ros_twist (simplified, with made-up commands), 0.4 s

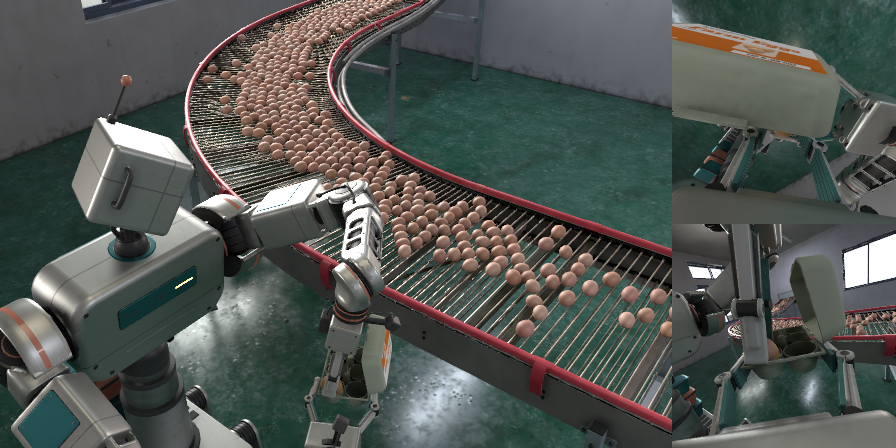R 581 121 1034, -50 87 0, 87 50 -1, 104. L 564 102 1068, -18 -10 -98, 50 -87 -1, 51. Camera 1212 -642 2061, -55 64 -53, 77 64 -2

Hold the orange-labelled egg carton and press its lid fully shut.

right_twist: {linear: {x: 0.000, y: 0.000, z: 0.000}, angular: {x: 0.00, y: 0.00, z: 0.00}}
right_gripper: {position: 0.099}
left_twist: {linear: {x: -0.004, y: 0.000, z: 0.027}, angular: {x: 0.07, y: -0.14, z: 0.00}}
left_gripper: {position: 0.051}
